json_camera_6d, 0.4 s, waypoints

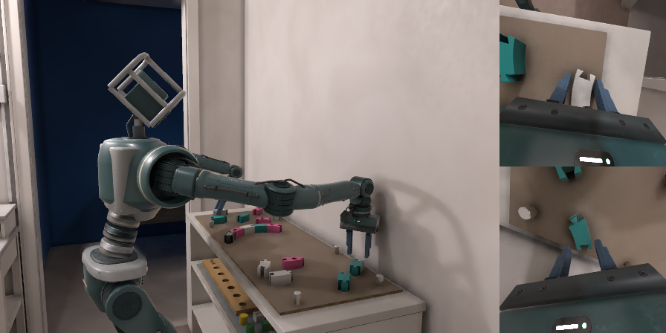R 343 270 1246, 0 99 14, -86 -7 51, 44. L -156 214 1893, -41 91 3, -24 -14 96, 44. Base. Camera 512, 0 -99 -14
{"right": {"position": [0.343, 0.270, 1.246], "rotation": [-0.513, 0.119, -0.850, -0.858, -0.072, 0.508], "gripper": 0.044}, "left": {"position": [-0.156, 0.214, 1.893], "rotation": [-0.877, -0.389, -0.280, -0.244, -0.140, 0.960], "gripper": 0.044}, "base": [0.000, 0.000, 0.000]}

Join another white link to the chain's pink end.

{"right": {"position": [0.343, 0.270, 1.246], "rotation": [-0.513, 0.119, -0.850, -0.858, -0.072, 0.508], "gripper": 0.044}, "left": {"position": [-0.156, 0.213, 1.893], "rotation": [-0.878, -0.389, -0.280, -0.244, -0.140, 0.960], "gripper": 0.040}, "base": [0.000, 0.000, 0.000]}
